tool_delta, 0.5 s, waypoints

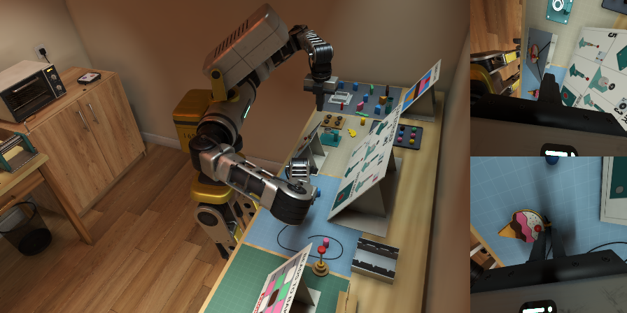R 114 961 827, 0 100 0, 88 0 -48, 13. L 228 711 1097, 0 100 0, 88 0 -47, 0. Base. Camera 982, -8 64 77, 99 12 0

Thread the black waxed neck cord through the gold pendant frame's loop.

R472502490 L500500500500500500500 B500500500
